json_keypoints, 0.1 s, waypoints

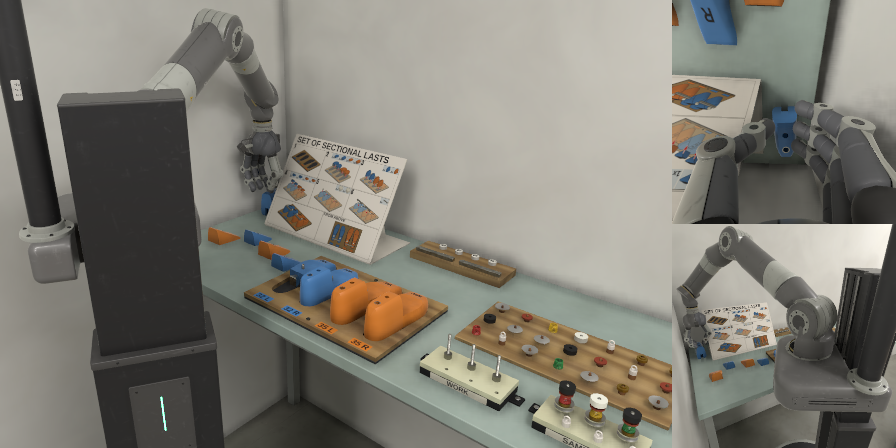R 619 -373 112, 0 0 -100, 86 50 0, 24, tips 0 -24 176, 30 23 178, 0 22 178, -30 23 178. Base. Camera -1132 -25 709, 88 -29 -38, -32 -95 1
{"arm": {"points": [618.7, -373.3, 231.7, 600.0, -384.2, 111.7, 637.6, -362.3, 111.7], "thumb": [0.0, -24.3, 175.9], "index": [30.3, 22.5, 177.9], "middle": [0.0, 22.5, 177.8], "ring": [-30.3, 22.6, 178.4]}, "base": [0.0, 0.0, 0.000]}

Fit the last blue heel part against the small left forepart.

{"arm": {"points": [614.9, -378.2, 231.6, 585.4, -394.8, 111.5, 644.9, -361.0, 111.7], "thumb": [0.0, -39.3, 175.9], "index": [30.3, 36.6, 177.9], "middle": [0.0, 37.5, 177.8], "ring": [-30.3, 36.6, 178.4]}, "base": [0.3, 0.0, 0.000]}
